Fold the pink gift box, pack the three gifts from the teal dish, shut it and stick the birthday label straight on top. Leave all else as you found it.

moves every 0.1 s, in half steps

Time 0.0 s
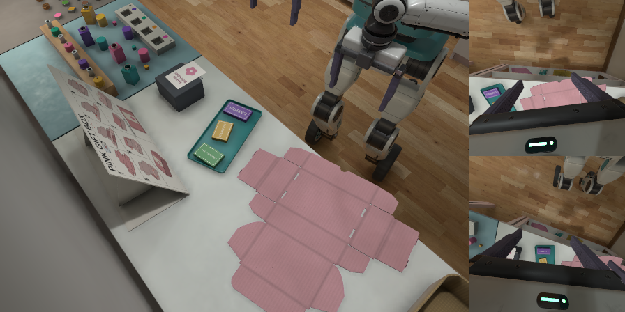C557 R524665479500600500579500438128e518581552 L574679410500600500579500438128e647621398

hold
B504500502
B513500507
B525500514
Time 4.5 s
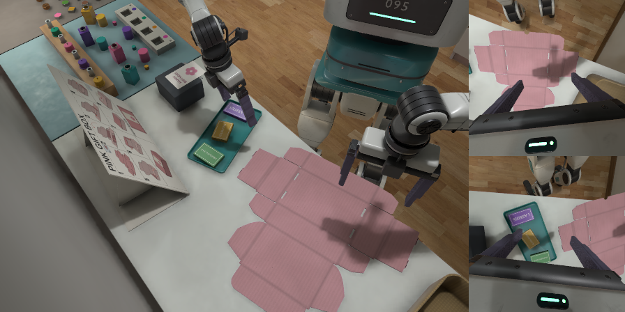C557 R500698415524597497553484417128e466641492 L570679341500600500592500461128e644621349

R586526457499484497500e499566421
R581516457497482501500e503554416
R576510460496478505500e504536412
R571504464497478508500e506522413
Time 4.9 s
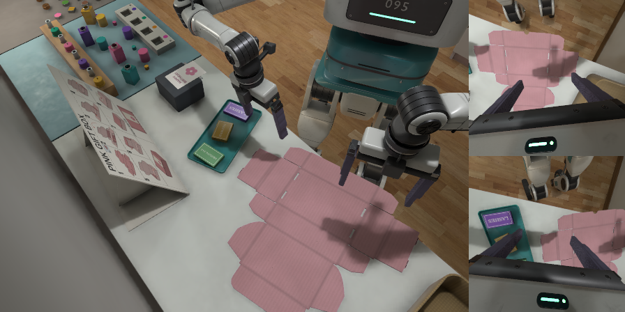C557 R518701406522598499566484427128e467653473 L570679341500600500592500461128e644621349

R563500467497480509500e509514416
R555498471494482511500e510506425
R546496478493482512500e511498434
R537494481494484511500e512494443
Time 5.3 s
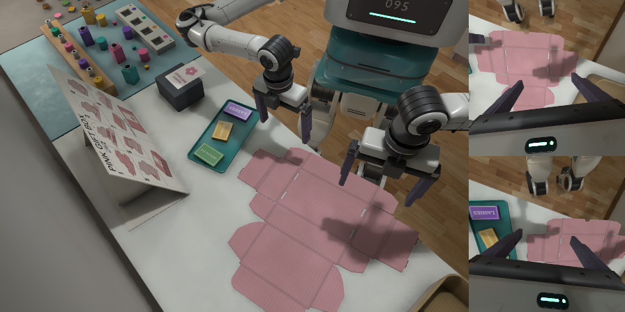C557 R529701401513599497577488437128e469655455 L570678341500600500592500461128e644621349

R529494485495488509500e510494455
R521496489495492507500e508494465
R513498492498494506500e505494474
R506498496499496504500
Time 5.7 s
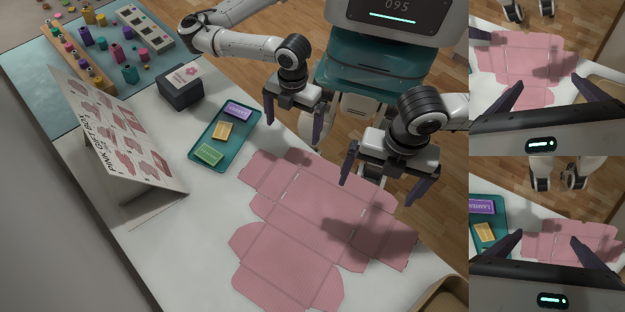C557 R533700399507600496581491443128e471653447 L570679341500600500592500461128e644621349

hold
hold
hold
R502506501500500500490 L508512503500502500490
R502514501500500500462 L518528509502504501462
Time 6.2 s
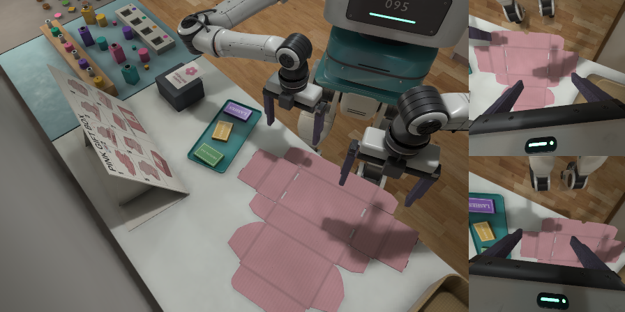C557 R533700399507600495582491443128e472653446 L571680341500600500592500460128e645621349

R500524500 L532548516501506503500
R498532499500500500460 L544564520502510505460
R500536500500500500460 L551576523503512503460
R502540501500500500460 L555582524503512503460
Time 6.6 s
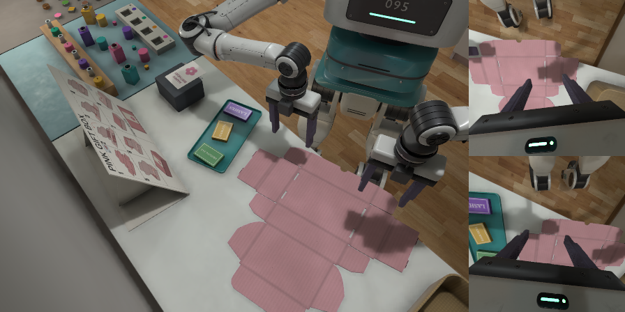C557 R534707399507600495582491443087e472656448 L580693346497600502589503454073e656629348

R499542502500500500460 L556586527502512505469
R500540500498500499474 L556584527502512505487
R500538500 L552578525503512503500
R500534500 L546570521503510503500
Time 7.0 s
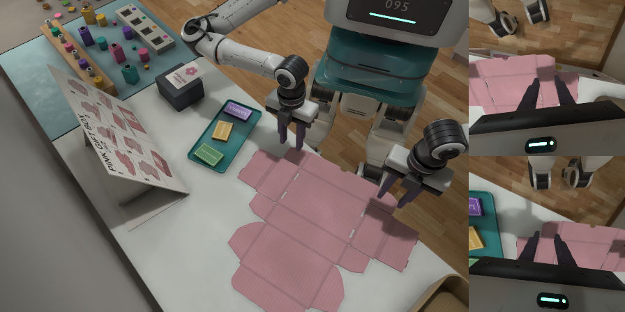C557 R534716399508600495582491443040e472659451 L592711352494600504584507446040e671638351

R500526500 L535552515501508503500
R500516500 L524534511
L511516506502502501500
R500502500
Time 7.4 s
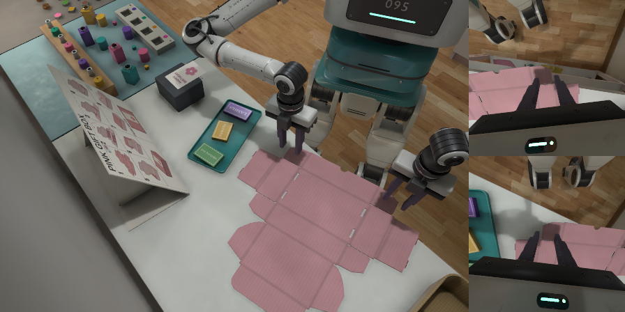C557 R534720399508600495581491443040e473661452 L597720354493600505582509443040e677642354

hold
hold
hold
hold
R500508500 L499508502
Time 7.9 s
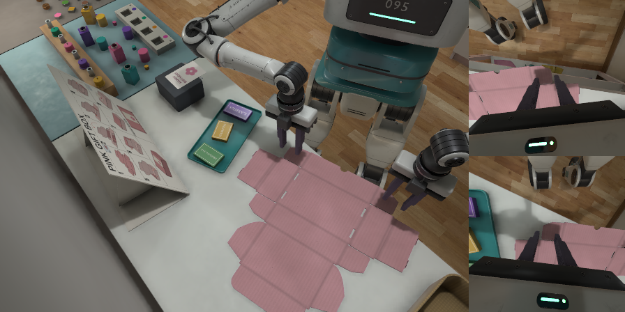C557 R534720399507600495582491443040e473661452 L597720354493600505582509443040e676642354

R503518499 L497518503
R505526498 L497526503
R505526498 L499528504
R503522499 L499522502
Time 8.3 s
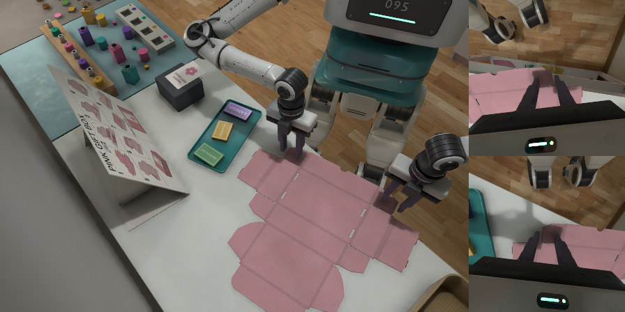C557 R534725398507600495582491443040e474663452 L597725355493600505582509443040e675644354

R501516498 L500516500
R500510500 L500512500
R500508500 L500508500
hold
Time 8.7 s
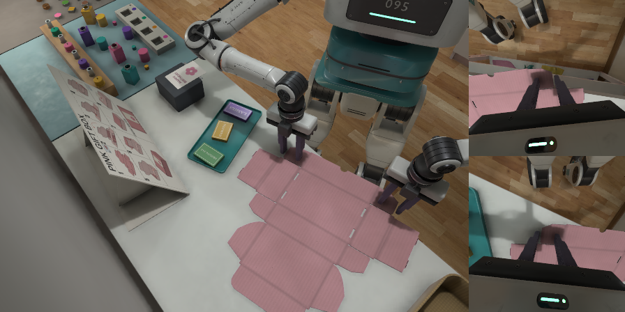C557 R535727398507600494582491443040e474663452 L597727355493600505582509443040e675645354

hold
R503504499 L497500501
R505502498 L494498504
R510502497 L492498505
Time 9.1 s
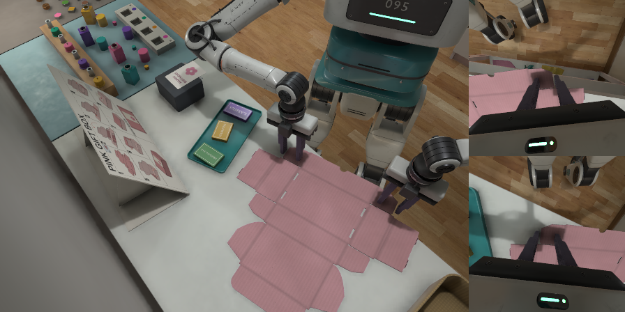C557 R535727398507600495582492443041e474664452 L596727355493600505582509443040e675645354

R513500494 L492498505
R511496493 L494494504
R509490493498500495500 L494488506501500503500
R509482493496500494500 L491482507504500506500
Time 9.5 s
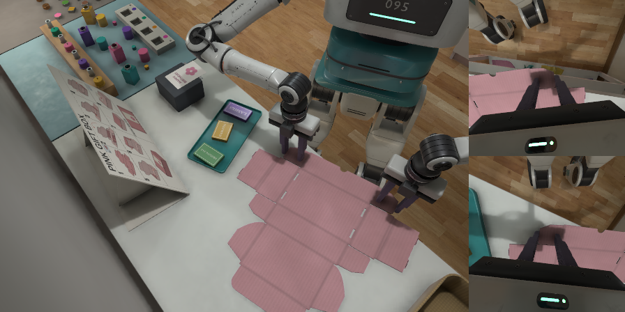C557 R536726398507600495582492443041e475664451 L596726356493600505582508443041e674645354

R511476493494498494500 L488476509505500508500e508488501
R514470490493498491500 L486472510505500508500e509484499
R517466487493500489500 L483470513507500509500
R521468484491500488500 L479470516507502511500
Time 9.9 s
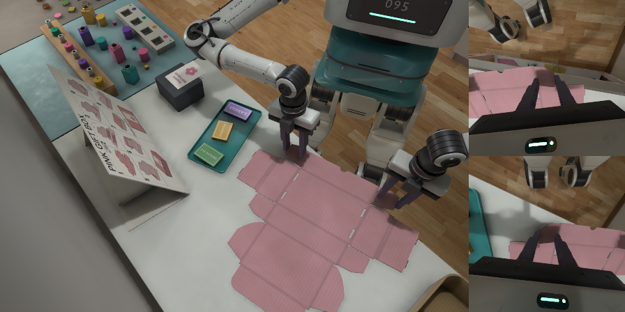C557 R537720397511599493581487443042e474662451 L594720356490599508582513444041e676642353

R523472483491500490500 L478472520507502511500
R526474480491500490500 L474476520509500512500
R523478483493500491500 L477480517507500509500
R523480485495500492500 L477480515505500508500
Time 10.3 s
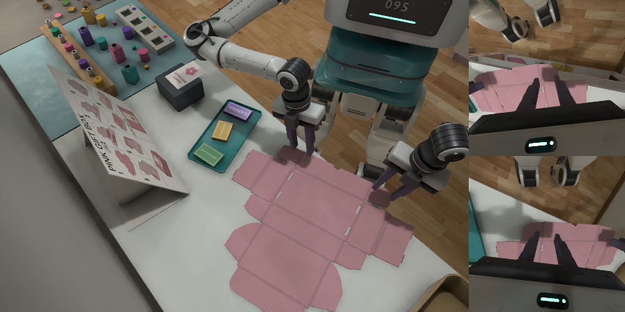C557 R542715394517598488580479444040e474661450 L590715360483598512580521444040e676641353

R523482483495500492500 L476482519505500508500
R525488479495500492500 L474490518505500508500
R526494480495500492500 L474494518505500508500
R528498482495500492500 L474496518506500506500
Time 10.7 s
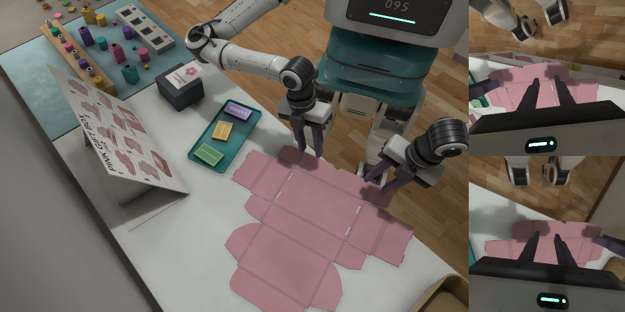C557 R547712389523596484579472445040e475662447 L584712364477596516579528445040e675642353

R528500482495500492500 L474500520506500506500
R526506480494500494500 L474508520505500508500
R524512481494500494500 L474512518505500508500
R523516485495500492500 L477516515505500508500
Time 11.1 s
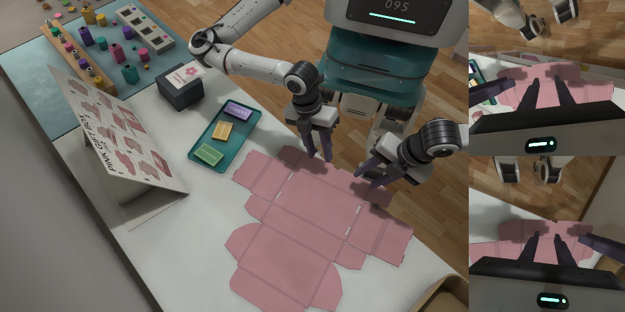C557 R553713385528594480577465446040e477665446 L578713368472594520577535446040e672645353

R520522486495500492500 L480522514504500506500
R515526488496500494500 L485526512504500506500
R512528491496500494500 L488528509504500508500
R508526495496500494500 L492528505504500506500
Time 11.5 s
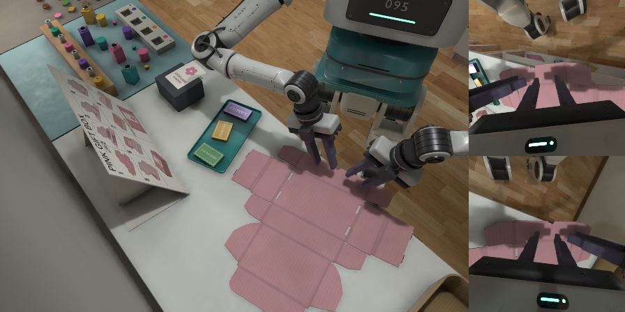C557 R557719383534591477575459448040e479668447 L574719371467591523575540448040e671649354

R505524498 L494524504
R501514498498500499500 L497514501
hold
R500500500
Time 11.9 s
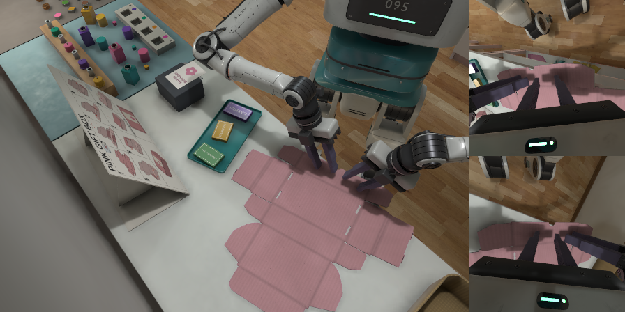C557 R558722382535591476574458448040e479670449 L573722371466591524574542448040e671651354

hold
R500498500 L502498501
R494488504504500506500 L506488496497500497500
R488476509509500512500 L512476491493500491500
R479474516515500518500 L521472484486500480500
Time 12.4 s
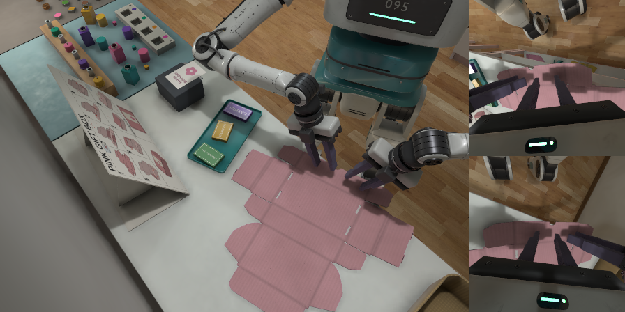C557 R556719383531593478576463447040e479668446 L575719370469592522576538447040e671649354

R470476523519500524500 L530476477482500474500
R461486526518500526500 L535488472480500474500
R460498528516500525500 L540498472482500474500
R465504526514500520500 L535502474486500480500
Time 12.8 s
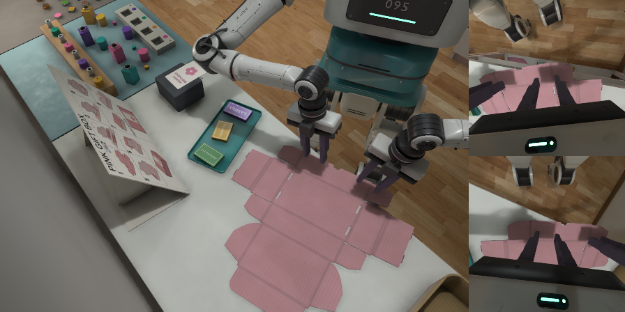C557 R548716389513599491581484443040e480664438 L583716365488599508581515443040e665643351

R474504520512500515500 L527504478490500486500e493480495
R486502510 L517504489e496490499
Le500498500
hold
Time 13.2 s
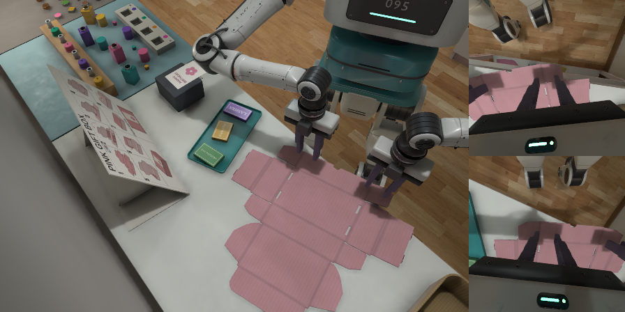C557 R545717391506600496582493443040e481662437 L587717362494600504582507443040e665640350

R500500500
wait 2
R484504509499498497500 L506504496501498503500
R465510519496496494500 L516508491502496505500
R450512527495496492500 L522510487505496508500
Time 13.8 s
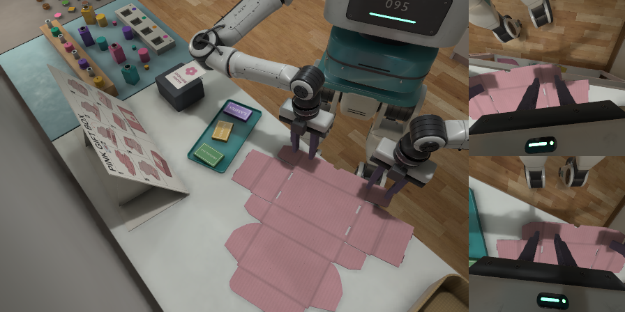C557 R541718393508600494582490444040e477662443 L588718361492600505582509444040e668641351

R443512528495496492500 L524510485507496509500
R448512526495496492500 L524510487505496508500
R460510522496496494500 L519508490504496506500
R479504511 L509504493
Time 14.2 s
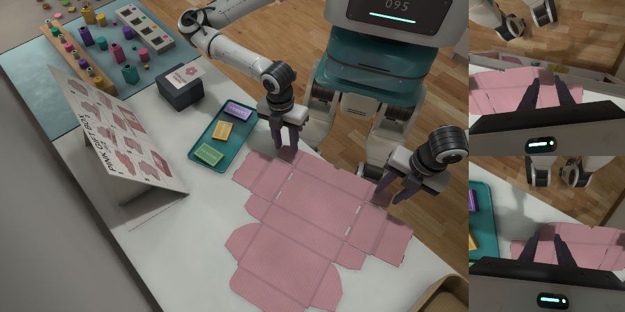C557 R530720399514599491583483447040e469657460 L593720358486599509583517447040e677642354

hold
L500500500500500500500
hold
hold
hold
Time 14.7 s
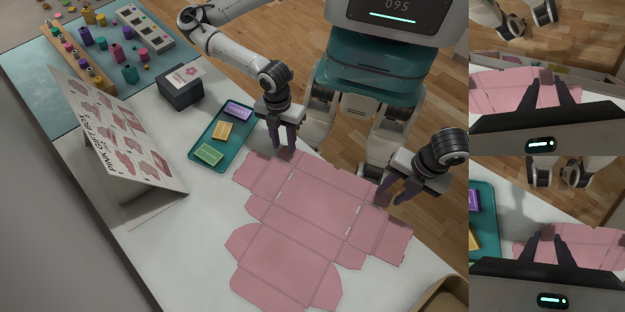C557 R529720399514599491583483448040e469657461 L593720358485598509583517447040e678642354

R501516498 L497514501
R503530497 L497528503
R505530498 L494528504
R508520496 L492518504
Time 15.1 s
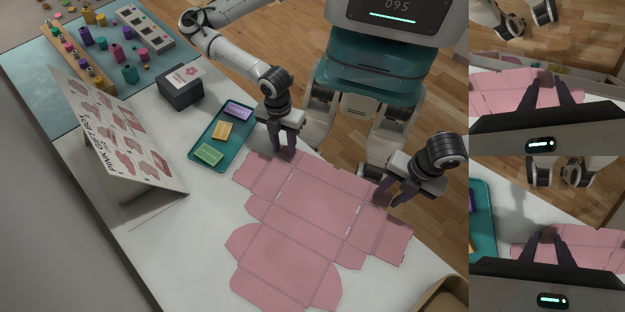C557 R530725399514599491583483447040e470659461 L593724359485599509583517447040e676644354

R508508495 L491508507
R511500493 L491502507
R508490495 L492492505
R512482491499500497500 L489484507
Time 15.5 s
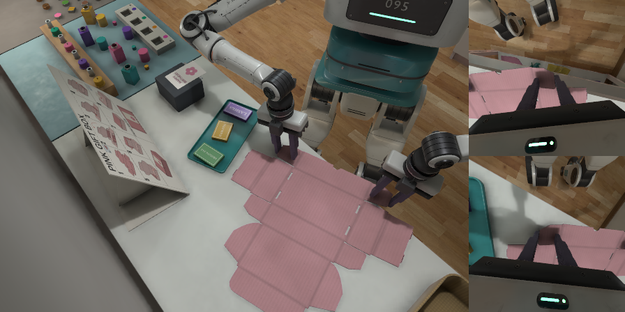C557 R531725398514599491583484447041e471660459 L591724359486599509584516448040e675645354

R517476489 L486476510
R519472488497500497500 L483474513503502503500
R524470485496500494500 L477474515504502506500
R525472484494500494500 L475476516504500508500
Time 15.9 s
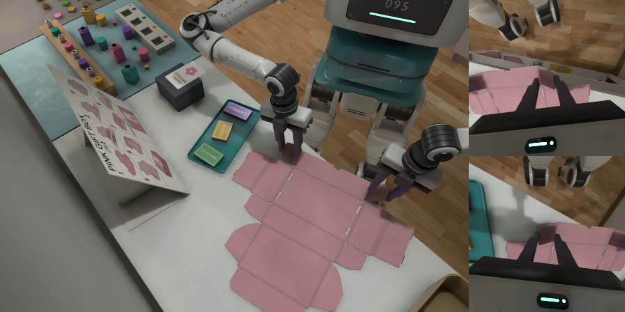C557 R534720396515598491583482447041e471659456 L588719361485598510583518447040e673643353

R525476484495500492500 L477476515505500508500
R525478484495500492500 L477478515505500508500
R525480484495500492500 L476482515504500508500
R526484482495500492500 L474486518505500508500
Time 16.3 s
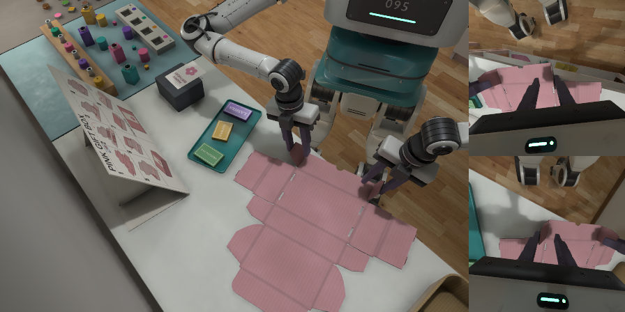C557 R539715393520597487582476448040e472659453 L583714364479597513582524448040e672643352

R528488480495500492500 L472490518505500508500
R528494480495500492500 L472494518505500508500
R528500482495500492500 L472500518505500508500
R528506482493500491500 L472506518505500508500
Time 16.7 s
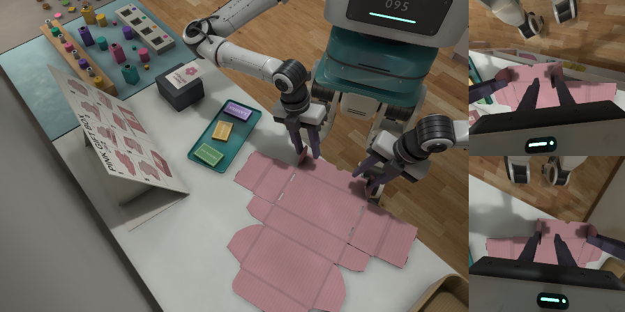C557 R546713389527595483580469449040e474661451 L577713368473595517580531449040e670644352

R526514482493500491500 L475512516507500509500
R523520485495500492500 L477518515505500508500
R519524488495500492500 L483524513505500508500
R513528492495500492500 L486530510505500508500
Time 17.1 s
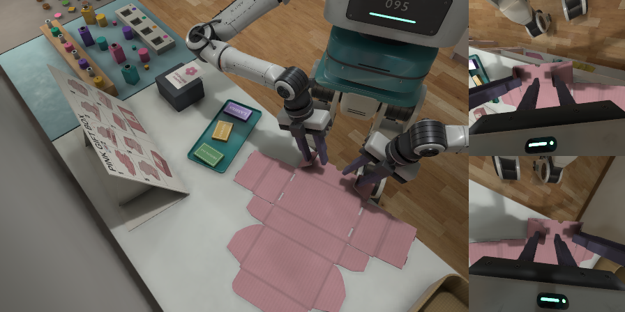C557 R551717385533592479578461451040e475665451 L572717372467592521578539450040e669648353

R508530495496500494500 L492530505504500506500
R506526496 L494524504
R503514499499500497500 L497514501
hold
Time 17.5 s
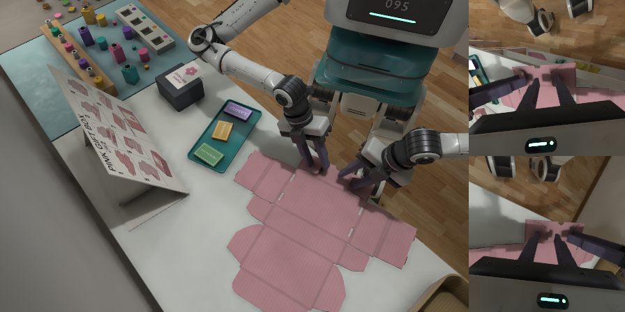C557 R552722384536591477576458452040e476667453 L570722373465591523577542451039e669651354

hold
hold
R497488501504500506500 L503488497497500497500
R492476504509500512500 L508476495493500489500
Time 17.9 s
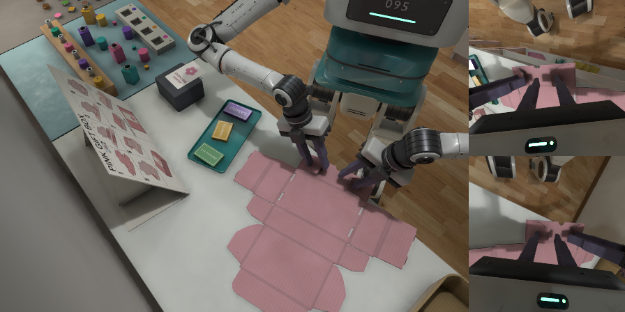C557 R552721385534591478577459451040e476666452 L571721372466591522577540451040e668651354

R483472511512500519500 L517472489488500481500
R472476520518500526500 L528474482484500475500e463458485
R463486525518500528500 L537486475482500472500
R461496526516500525500 L542498473484500475500
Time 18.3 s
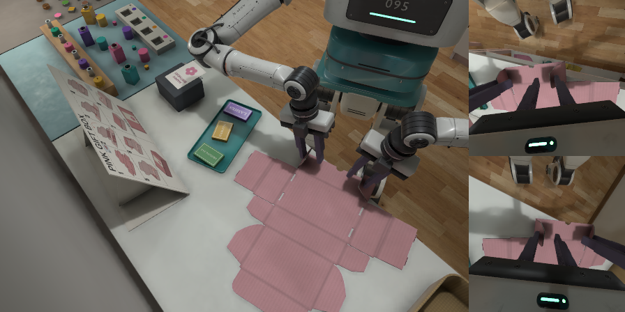C557 R546716388517598489583479447040e477662443 L577716369483598511583521447040e662643350

R464502523514500520500 L536504477486500480500
R472504518510500514500 L528504482490500486500
R484502509505500508500 L515502488495500492500
hold
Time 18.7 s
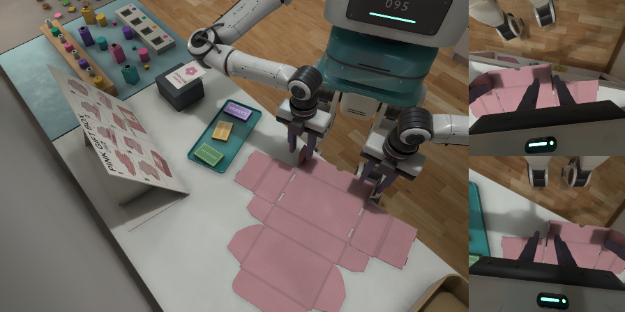C557 R540716392506600496584493446040e477660441 L583717365494600504584507446040e661641350

hold
hold
hold
R503508503491500507495 L506506502490500505495
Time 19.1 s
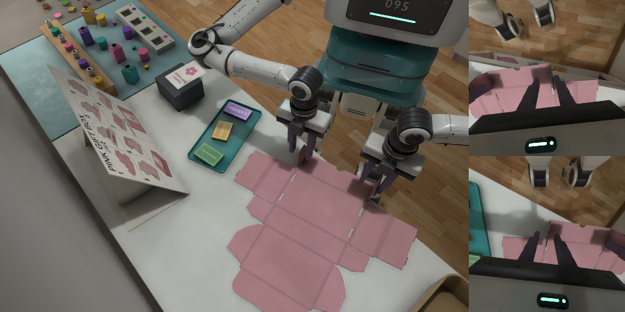C557 R540716392506600496584493446040e478660441 L583717365494600504584507446040e660641350

R507514505483500517487 L509512503478498509487
R510516508476500525500 L515516505467498514500
R512516509470502530479 L518518504460500515479
R512518509466502530500e525508466 L513520505459500519500
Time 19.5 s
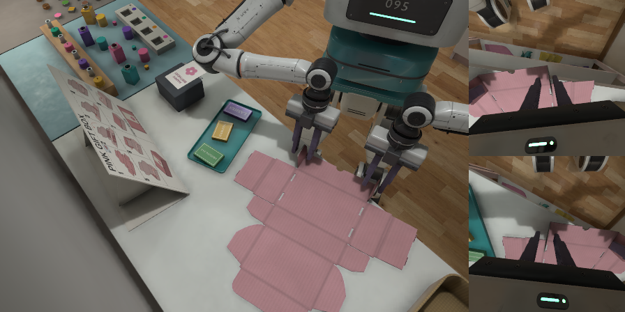C557 R542720394488597479585498447025e481664438 L586720366486597480584501446021e664643351

R508518507465500528488e525494456 L509518505460498522493
R503514503468500523500e524494458 L505514504467498520500
R503512503476500515487e522496468 L501510503475500516486
R502506501487500508500
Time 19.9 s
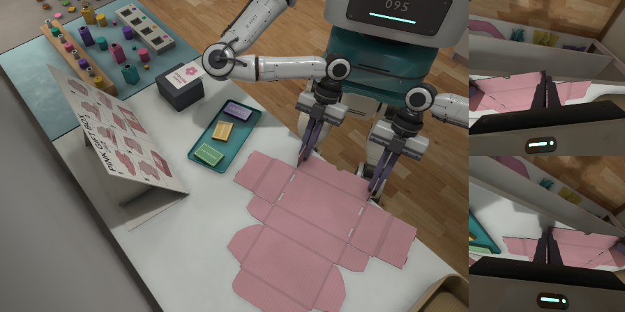C557 R543723395473586456585499447002e486663429 L587723367473586457585500447002e666651353

L500504500497500503500
hold
L498504499
hold
hold
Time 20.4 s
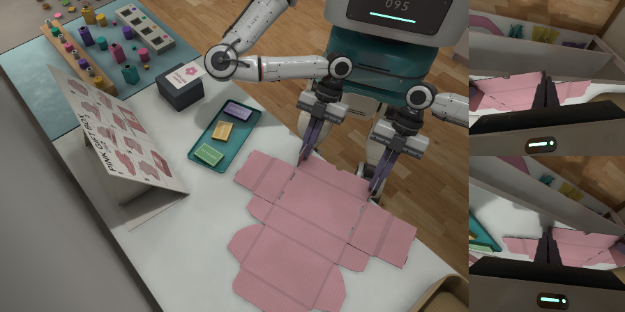C557 R543723395472584454585499447002e487663429 L587723367472585455585500447002e666651353

R500504500510500495500e491480495 L499500497508502495500
R499502497519502488500e479458494 L498498495517502487500
R498494495528502480500 L497492490526502480500
R498488495536502477500 L498488489534502476500
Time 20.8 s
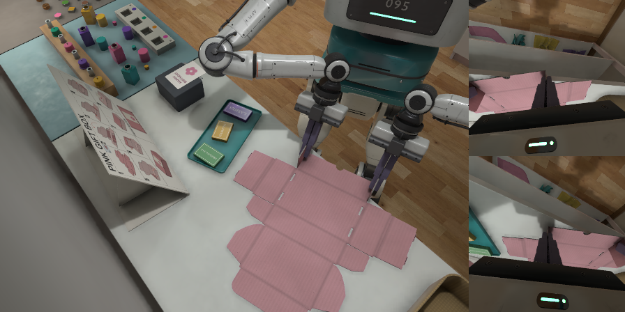C557 R543722394479591466584500446002e483656428 L587722366479592466584499446002e665646352

R498488493539502474500 L498488487539502476500
R501488492541504474500 L497488484539502474500
R501490492542504473500 L498490482538504471500
R501492492540504472500 L496490482537504473500
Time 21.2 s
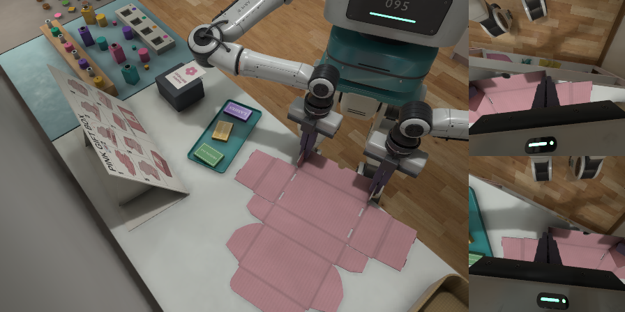C557 R543719392496600495583500444002e479650431 L586719363497600496583500444002e660639350

R499494491538504471500 L496492482537504473500
R500496489540504472500 L496494482535504472500
R500498487538504471500 L495496479536504471500
R500498489538506471500 L495498479534506472500
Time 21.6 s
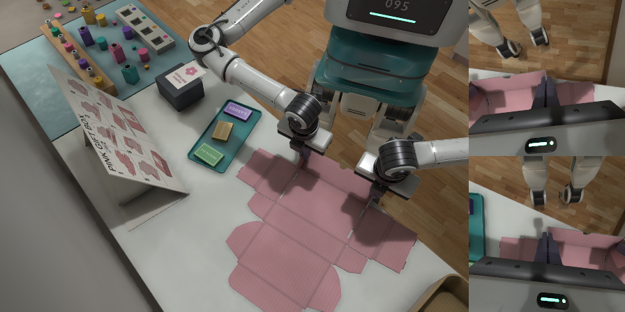C557 R543716390517595524581500441002e480650429 L585716359518595525581500441002e647639349

R500500489530504475500 L495500483528504476500
R502502494521504482500 L497502486519504483500
R508506501503504499500 L503504492498504499500
R512508509482504515500 L508508501479504516500
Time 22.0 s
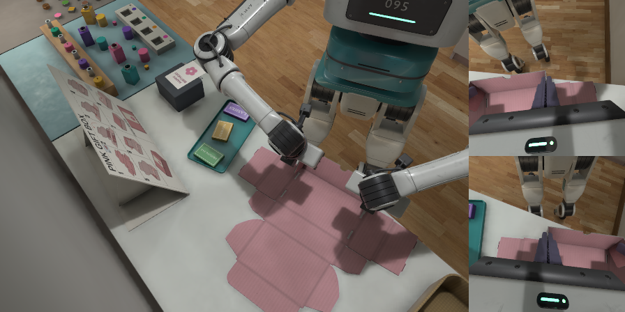C557 R543716389528589537579500439002e483652426 L584716357529588538579500439002e636641351

R517512512470504523500 L513510505467502526500
R517514512467502526500 L514512507466502530500
R516514514468502529500 L512514507466502530500
R515514512469502527500 L512512507466502528500
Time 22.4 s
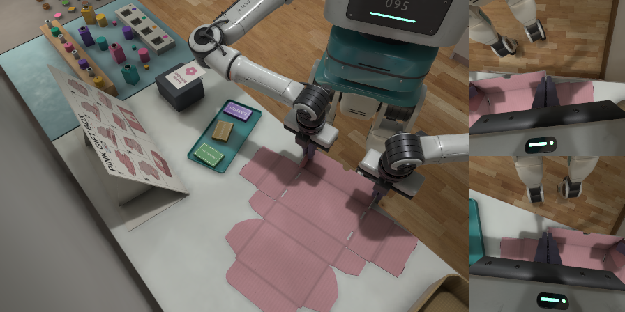C557 R546717391509599511578500437002e480650429 L587717358509599512578500437002e655638349

R512512509476502519500 L511510506473502522500
R508508507483500513516 L507508505482502515516
R505506504492500505500 L501506503491502507500
hold
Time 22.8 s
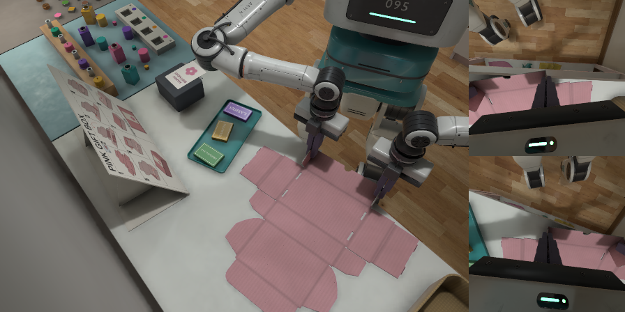C557 R548719393497600495577499437010e481650427 L588719360497600496577500437002e663638350

L500502500500500500500
hold
hold
hold
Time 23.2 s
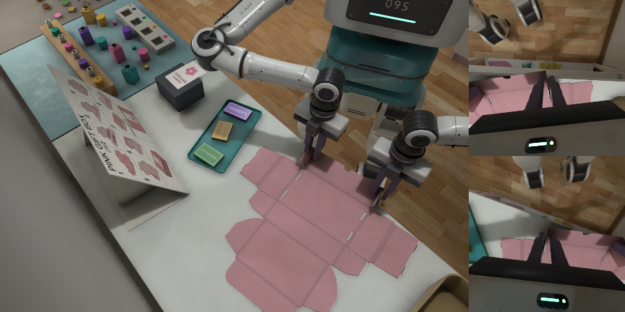C557 R548719393498600496577499437018e481650427 L588719360497600496577500437018e663638350

hold
R499488502 L500488500
R499472502 L500472500
R498456499 L499454497
